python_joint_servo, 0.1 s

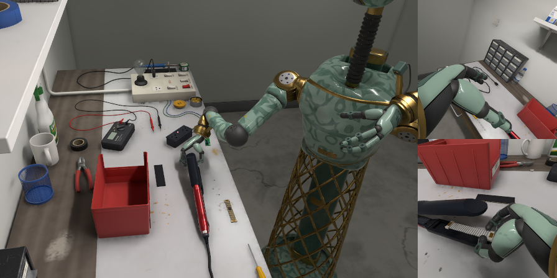R joints 61 12 -62 108 -19 112 125, 287 -393 20, 44 57 -69, 63 -75 -22, 7, tips 16 25 90, 15 52 92, 6 37 54. L joints 149 58 74 124 96 49 -56, 381 60 415, 22 -87 -43, -94 -32 15, 81, tips 13 10 103, 18 -89 104, 3 -89 105. Torso joints 659. Camera 1100 151 839, -70 -42 -58, -55 84 5
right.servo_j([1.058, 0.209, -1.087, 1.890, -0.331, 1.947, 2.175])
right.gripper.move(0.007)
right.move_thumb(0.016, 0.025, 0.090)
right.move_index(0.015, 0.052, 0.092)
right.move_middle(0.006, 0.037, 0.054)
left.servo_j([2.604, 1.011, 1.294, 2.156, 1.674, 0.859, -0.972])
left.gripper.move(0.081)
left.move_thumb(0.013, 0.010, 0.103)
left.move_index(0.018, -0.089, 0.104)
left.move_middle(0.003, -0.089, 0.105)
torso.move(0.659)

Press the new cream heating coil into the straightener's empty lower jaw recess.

right.servo_j([1.082, 0.154, -1.075, 1.914, -0.317, 1.912, 2.162])
right.gripper.move(0.000)
right.move_thumb(0.016, 0.028, 0.089)
right.move_index(0.016, 0.047, 0.090)
right.move_middle(0.006, 0.037, 0.055)
